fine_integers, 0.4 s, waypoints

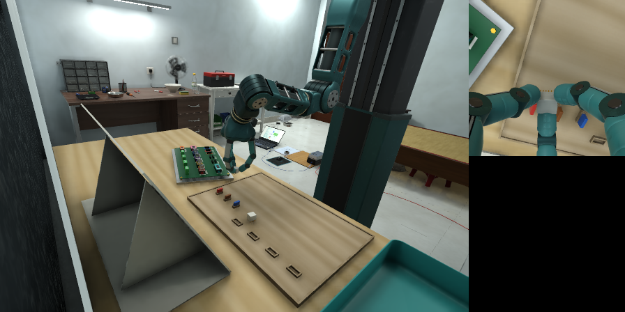R 393 -3 86, -1 1 -100, -6 100 1, 16, tips 0 -16 152, 14 8 152, -14 8 152. Base. Camera 681 582 400, -40 -83 -39, -91 41 7
39319,-316,8626,1003,-31328,-155,1583,0,-1604,15188,1432,827,15223,-1392,803,15195,0,0,0

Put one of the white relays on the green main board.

40707,-15050,8514,-6154,-30766,69,90,0,-209,14491,-560,-268,14028,500,-192,14097,-5,0,-3
